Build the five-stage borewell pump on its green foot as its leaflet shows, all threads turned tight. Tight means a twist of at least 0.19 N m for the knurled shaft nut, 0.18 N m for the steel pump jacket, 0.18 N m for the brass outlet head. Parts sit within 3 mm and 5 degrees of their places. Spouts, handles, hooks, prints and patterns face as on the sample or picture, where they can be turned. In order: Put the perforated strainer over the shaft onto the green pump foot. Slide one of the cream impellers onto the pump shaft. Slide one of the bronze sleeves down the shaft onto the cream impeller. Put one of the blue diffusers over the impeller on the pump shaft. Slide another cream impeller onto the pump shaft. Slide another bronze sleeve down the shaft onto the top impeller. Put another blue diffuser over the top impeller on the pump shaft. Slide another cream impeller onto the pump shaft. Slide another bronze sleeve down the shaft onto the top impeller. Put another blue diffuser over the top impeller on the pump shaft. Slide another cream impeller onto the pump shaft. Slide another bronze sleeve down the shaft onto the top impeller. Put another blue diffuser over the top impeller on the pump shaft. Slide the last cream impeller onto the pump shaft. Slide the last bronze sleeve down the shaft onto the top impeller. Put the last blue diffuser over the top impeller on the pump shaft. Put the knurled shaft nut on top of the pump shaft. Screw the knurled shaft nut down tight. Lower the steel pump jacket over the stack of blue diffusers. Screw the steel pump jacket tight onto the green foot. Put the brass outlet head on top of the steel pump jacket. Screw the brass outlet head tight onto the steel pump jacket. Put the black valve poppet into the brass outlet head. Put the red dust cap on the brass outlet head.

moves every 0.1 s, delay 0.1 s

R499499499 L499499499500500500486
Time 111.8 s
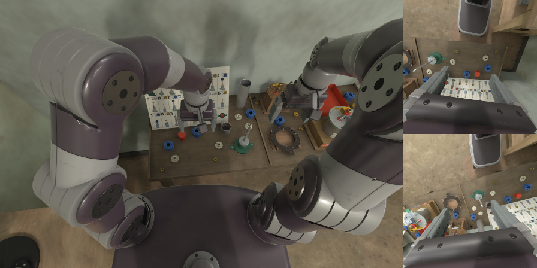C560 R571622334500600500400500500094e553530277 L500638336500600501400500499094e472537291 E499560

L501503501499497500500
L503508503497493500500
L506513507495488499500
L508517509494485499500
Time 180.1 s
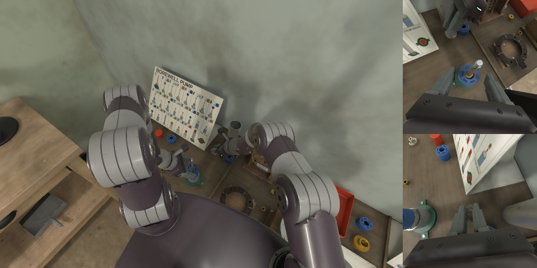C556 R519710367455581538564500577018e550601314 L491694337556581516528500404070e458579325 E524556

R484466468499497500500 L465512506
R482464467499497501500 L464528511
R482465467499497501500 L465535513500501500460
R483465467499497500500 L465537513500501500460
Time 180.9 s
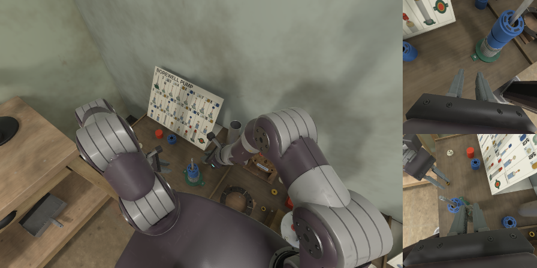C556 R506681341453581535559499581018e541569296 L462713345557580516527500404029e434599329 E524556

R486471473499497500500 L486515506
R491479480 L494507503
R494486487
R497493493500499501500 L500500499
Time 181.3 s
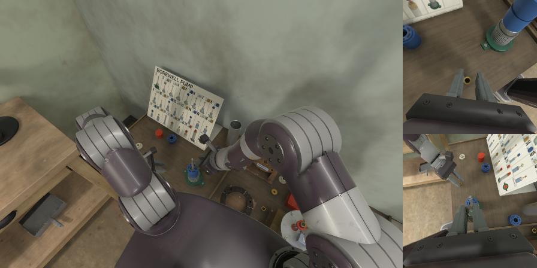C556 R500669330452581533556500583018e540558286 L455721348557581515527499404029e430606330 E524556

hold
hold
hold
hold
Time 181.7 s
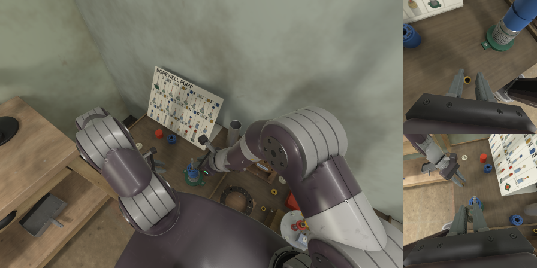C556 R499668328451581533556500583018e539557285 L455721348557581516527500404029e429606330 E524556

hold
L506495499500505499540
L511491499501510499540
L516488498501513498529
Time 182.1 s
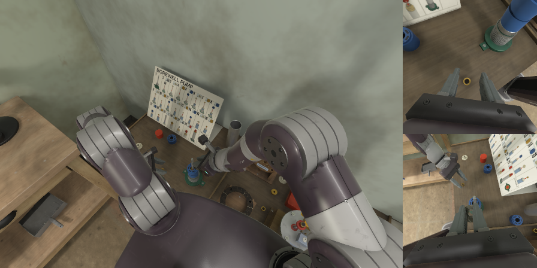C556 R499668328451581533556500583018e539557285 L456720348558580513522500402062e430606331 E524556

L519486498500516497500
L520484499500518497500
L520484498500518497500
L519485497500518496500
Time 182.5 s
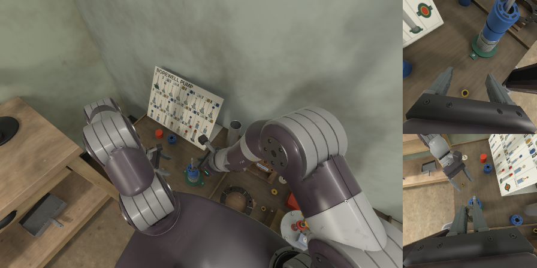C556 R499668328451581533556500583018e539557285 L464714348562578499498500400076e435602335 E524556

L519485497500518496500
L519484498500518496500
L519484498499517497500
L519484497499518497500
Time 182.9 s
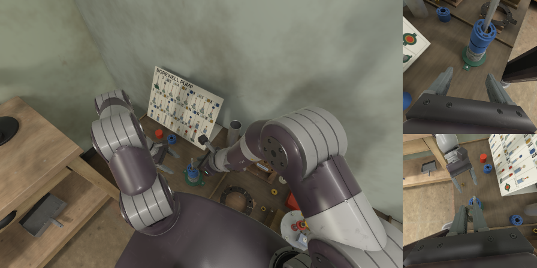C556 R499668328451581533556500583018e539557285 L472707347563575481471500404076e442598340 E524556

L519485497499518497500
L521485496499517497500
L522486493498516497500
Re500500499 L523489490499512497500e520494511
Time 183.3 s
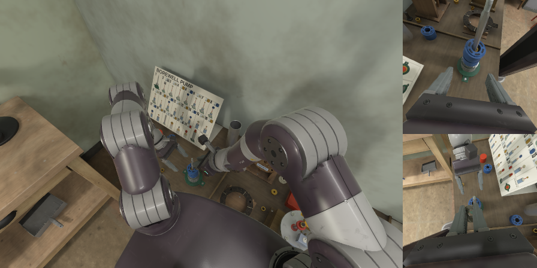C556 R499668328451581533556500583018e539557285 L481701345558573463447500415076e452595345 E524556

L523493487499508498500
L521497485499505499500
L520499484
L517500485
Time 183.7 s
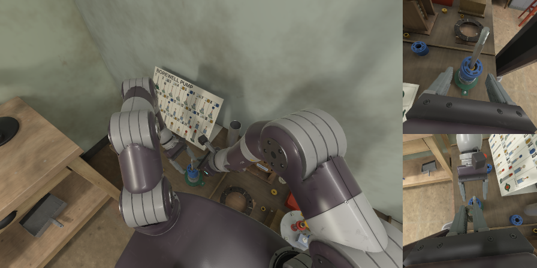C556 R499668328451581533556500583018e539557284 L490700340555571456438499422076e460593348 E524556

L513500488
L508500494
hold
hold
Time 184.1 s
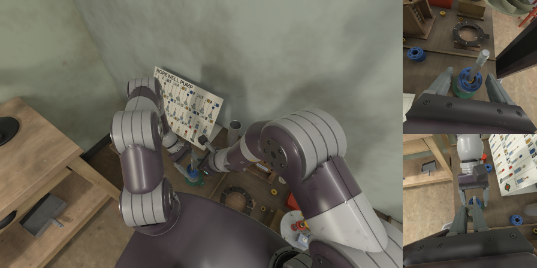C556 R499668328451581533556500583018e539557285 L495700337555571456438500422076e464592347 E524556

hold
L501499498500500500486
L501499498500500500471
hold
hold
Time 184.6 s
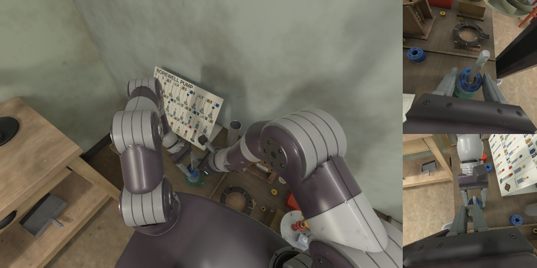C556 R499668328451581533556500583018e539557284 L495700336555570456438500422053e464592347 E524556

hold
L501499499501500500493
L501499499501500500504
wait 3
L501500499500500500500
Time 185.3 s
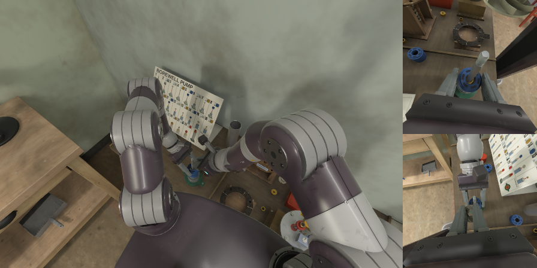C556 R499668328451581533556500583018e539557285 L495700336555571456438500422053e465592347 E524556

hold
hold
L501498499498500503500
L501497499496500506500
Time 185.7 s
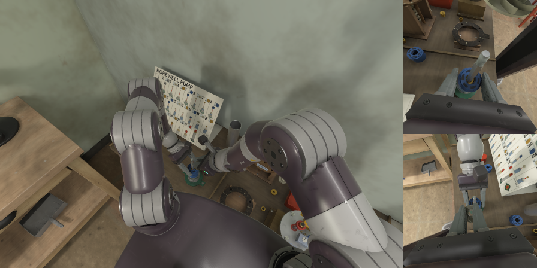C556 R499668328451581533556500583018e539557285 L495700336555571456438499422053e465592347 E524556

L501497499495500507500
L500498500496500506500
L500501499497500504500
L500503499
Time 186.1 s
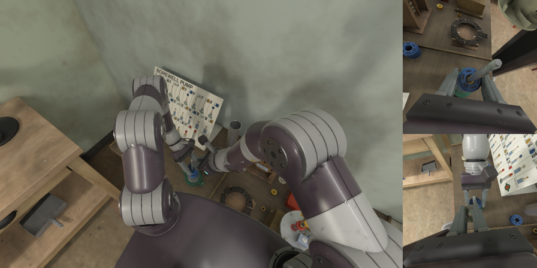C556 R499668328451581533556500583018e539557284 L495699337548573451438488422053e468591348 E524556

L501504499
L501503499
L500502498
hold
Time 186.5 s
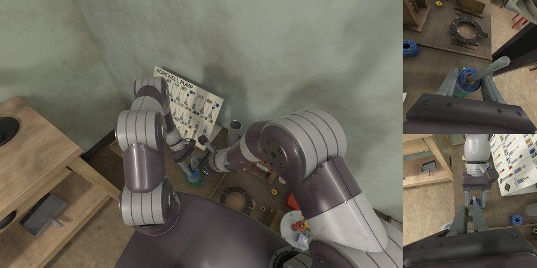C556 R499668328451581533556500583018e539557284 L495701337548572450438487422053e469593349 E524556

hold
hold
L500501499501500500517
hold
hold
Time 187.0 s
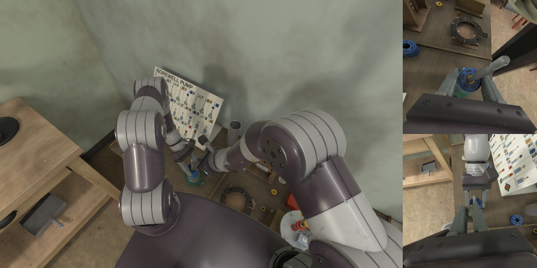C556 R499668328451581533556500583018e539558285 L495701337548572450439487422059e468593349 E524556

hold
hold
L501499498
L498498501
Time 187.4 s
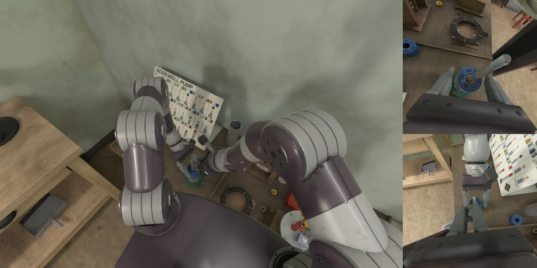C556 R499668328451581533556500583018e539557284 L495701337548572450439487422070e468593349 E524556

L492497506501500499500
L484496512501499499500
L475495518502498498500
L471498518504494498500
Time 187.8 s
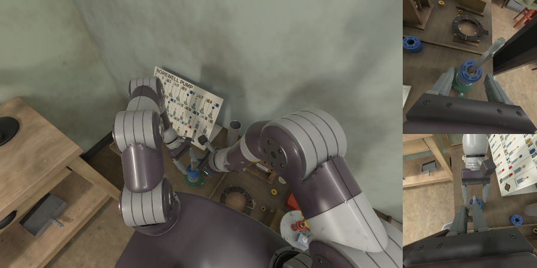C556 R499668328451581533556500583018e539557284 L490700341549572452439489421070e465593349 E524556

L473506512505488499500
L477511506505483500460
R501499498 L479514502505482501460
L481514501504482501460
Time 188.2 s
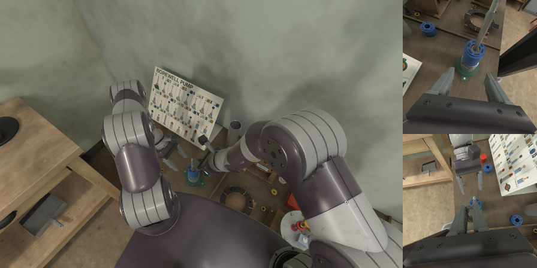C556 R499668328451581533556500583018e539557284 L479703346559574467456496411055e452595346 E524556

L481515501504481501490
L481514501503482502500
L480514501501482503500
L480515501501482503500
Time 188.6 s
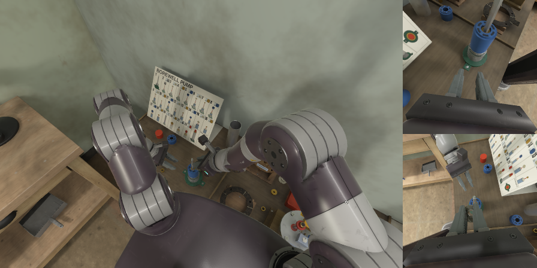C556 R499668328451581533556500583018e539557284 L470710347564576488482500402030e441599341 E524556

L480515500501482504500
L479514500500482504500
L479514500500482504500
L481513500500483503500
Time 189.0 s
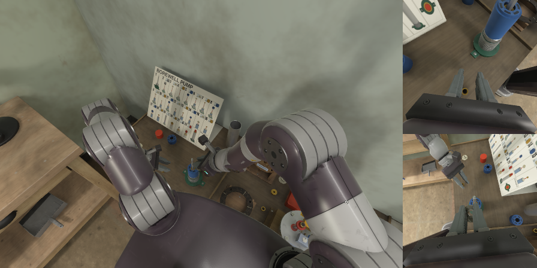C556 R499668328451581533556500583018e539557285 L461717348561579505509500400030e433603336 E524556

L485511500499486503500
L490506500499491502500
L496502499500496501500
L500500499
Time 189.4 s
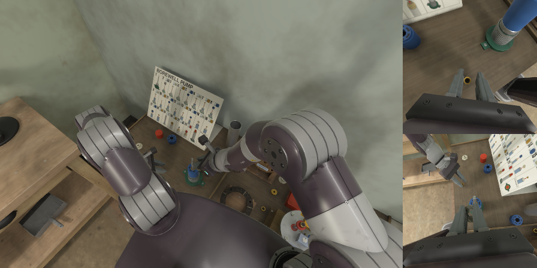C556 R499668328451581533556500583018e539557285 L455721348557581515527499404030e428606332 E524556

hold
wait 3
L501499500
hold
hold
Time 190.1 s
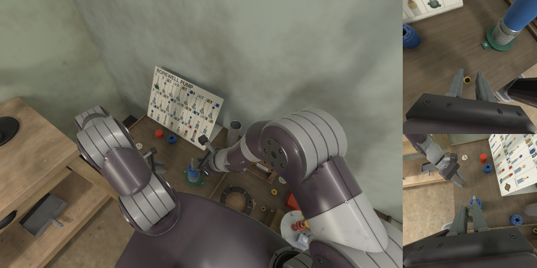C556 R499668328451581533556500583018e539557285 L455721348557581516527500404030e428607331 E524556

hold
R496500505 L500499499
R491500511
R486500517
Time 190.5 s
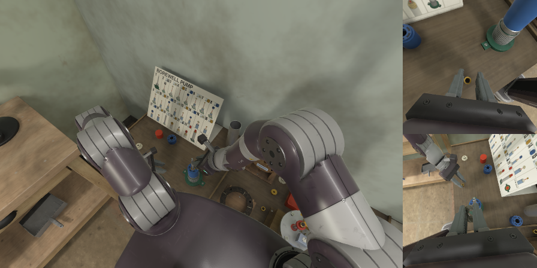C556 R498668330451581533556500583018e539558285 L455721348557581516527500404030e428607332 E524556

R484501520
R488504515
R495507507
R499509502
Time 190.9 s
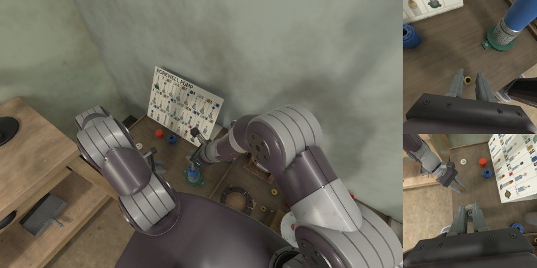C556 R492670337451581532556500583018e535561289 L455721348557581516527500404030e428607331 E524556

R501510499
R501510499
R501511499
R500513499
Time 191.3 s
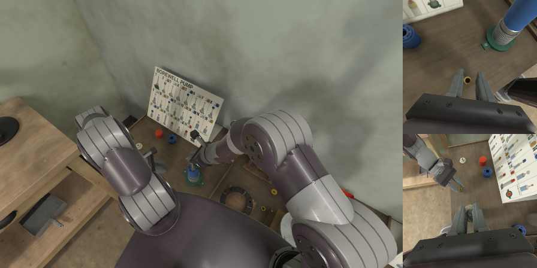C556 R492675338451581533556500583018e534565292 L455721348557581516527500404030e428607331 E524556

R500517499e495514508 L500500499
R501525499e493520511 L500504500
R501532499e492527513 L500509500
R501533499 L500511500
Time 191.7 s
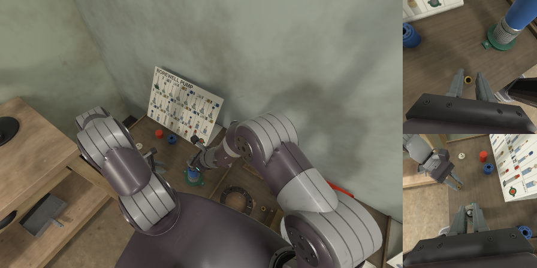C556 R492684338451581532556500583018e532571295 L455722349557581516527500404030e428607332 E524556

R501529499 L500509500
R501520499 L501505499
R501511499
R501505499
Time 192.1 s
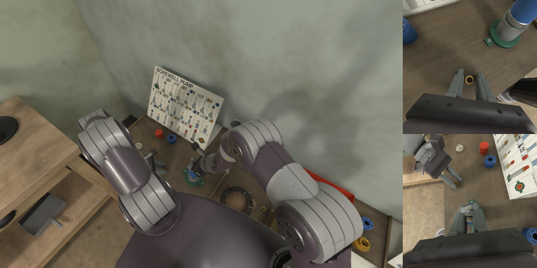C556 R492694338451581533556500583018e531581299 L455725349557581516527500404030e428611332 E524556

hold
L500500499
L500500499500500501485
hold
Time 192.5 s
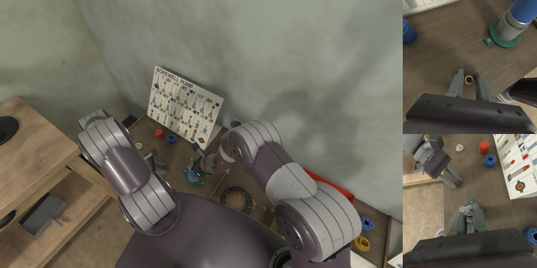C556 R492695338451581533556500583018e531582300 L455725349557581516527500404030e428611332 E524556

L501499500500500500500
hold
R501502499500500499513
L500499499500500500496
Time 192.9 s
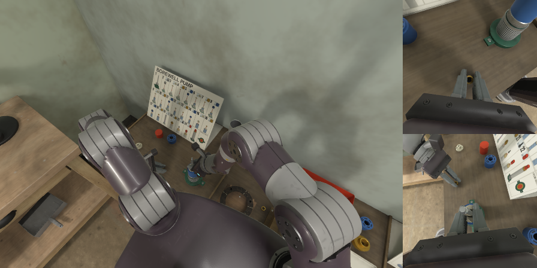C556 R492695338451581533556500583023e531582300 L455725349556581516527500404018e428611332 E524556

hold
hold
L501495500
L501489500
R503499496 L504480498
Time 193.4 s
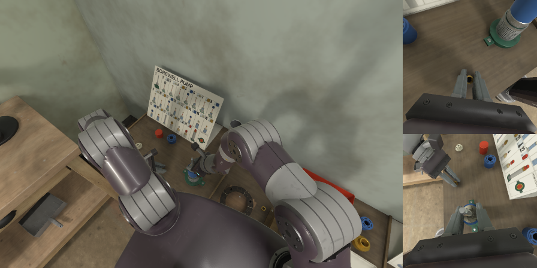C556 R492695338451581533556500583031e530582300 L455725349556581516527500404018e428610332 E524556

R508495493 L508470495
R517488488500501500500 L514462492
R526480484 L522458487
R536480482500503500539 L527457485
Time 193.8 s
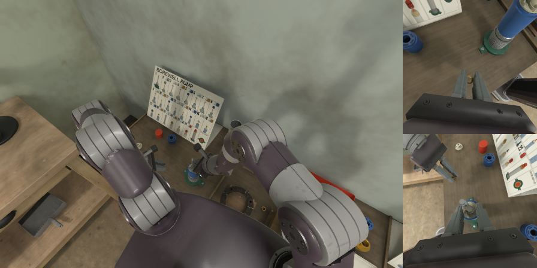C556 R496692335452581533556500583031e533579298 L458713347556581516527500404018e431598330 E524556

R546484483500507501500 L528457485
R552489486501510501500 L528458485
R555491487501512501500 L528457485
R556491487500513500500 L527457486
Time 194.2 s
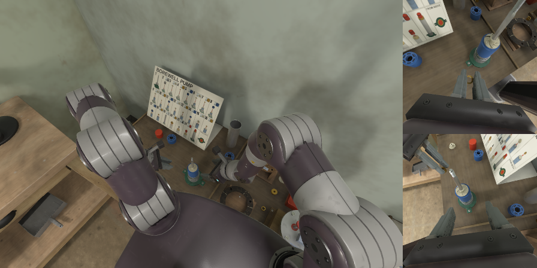C556 R514686329454580538564500577070e544571295 L469695341556582516527500404018e440580327 E524556

R556491487500513500500 L527457486
R556491487501512500500 L526459486
R557491486501512500500 L525463486
R557491486501512500500 L520470489e519473485
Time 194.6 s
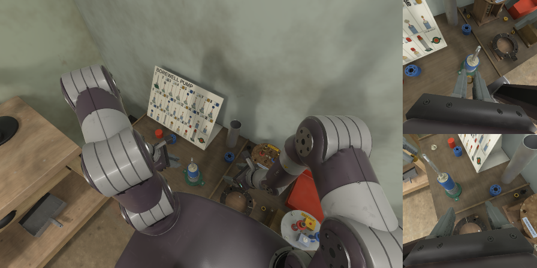C556 R537682324461579547577500564070e561567291 L480677335556581516527500404018e451562319 E524556

R557491487501513500500 L514479493
R556492487501513500500 L507488496
R556492487501513500500 L503495498
R556491487501512500500
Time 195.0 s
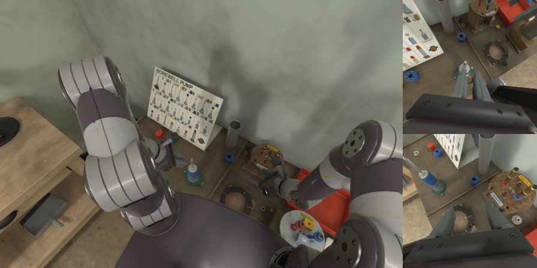C556 R561679318469578555587500549070e579565284 L486669332556581516527500404018e457555313 E524556

R557491487501512500500
R557491486500513500500
R557491486500513500500
R557491486501512500500
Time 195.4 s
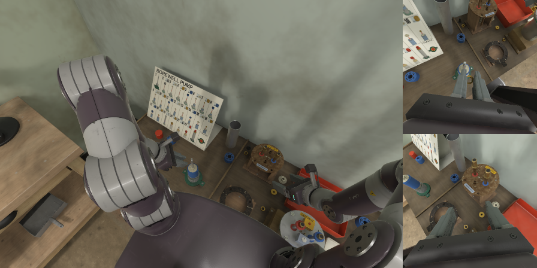C556 R585676313478577561594500533070e594562273 L486669332557581516527500404018e457554313 E524556

R558491486501512499500
R557491486500513499500
R557491486500513500500
R557491486501512500500
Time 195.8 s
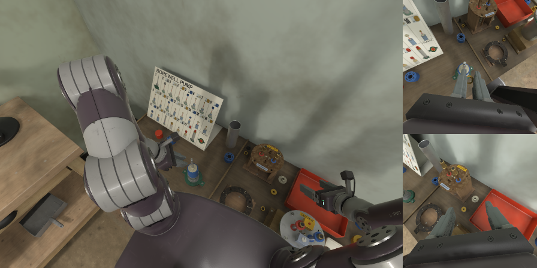C556 R609672307490576565599500515070e603560263 L486669332557581516527500404018e457554313 E524556

R557491486501512499500
R557495485501513499500
R556501485501512499500
R554511485501511500500
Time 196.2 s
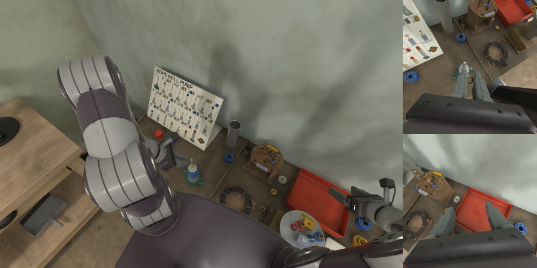C556 R633669301501574567600500498070e610561255 L486669332557581516527500404018e457554313 E524556

R550522485500509500500
R544532485500507499500
R538540486500505499500
R534543487500504499500
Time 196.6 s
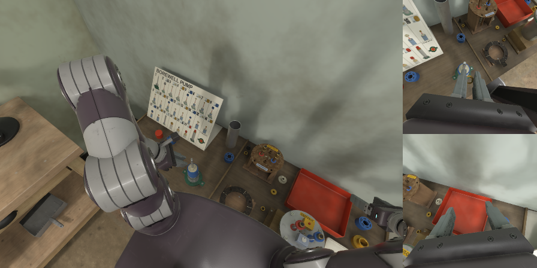C556 R654678295509574567599501485070e621572251 L486669332557581516527500404018e457554313 E524556

R532544488500504499500
R531544488500504499500
R532544487500504499500
R531543488500504499500
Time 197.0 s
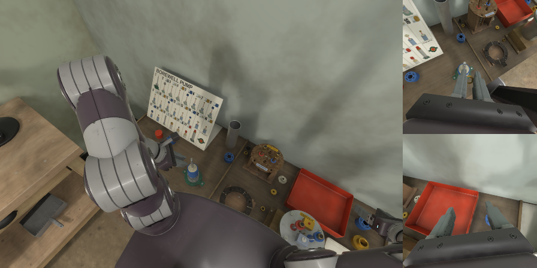C556 R668697290512573567598501481070e631593247 L486669332557581516527500404018e456554313 E524556

R529540489500504498500
R524533491
R517523493499503499500
R509512495
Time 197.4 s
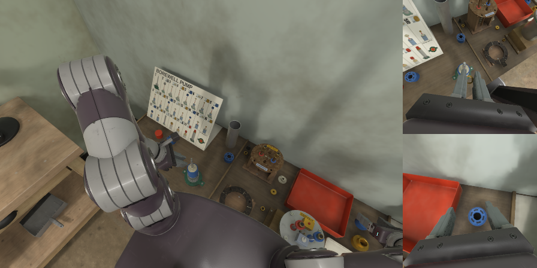C556 R680715286515573567597501477070e634614244 L486669332557581516527500404018e456554313 E524556

R503504498
hold
hold
hold
